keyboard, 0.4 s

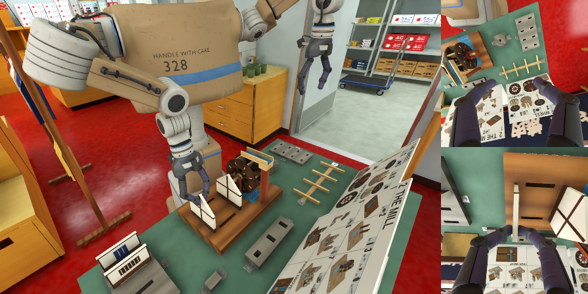R -79 463 436, 21 95 -21, 71 0 71, 2, tips 0 -9 145, 0 10 146. L 286 235 690, 0 100 0, 87 0 49, 66, tips 0 42 146, 0 -41 146. Base. Camera 597, -2 55 84, 100 4 0

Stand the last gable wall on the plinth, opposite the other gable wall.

R> f1 z8 thumb 0 -19 7 index 0 26 11
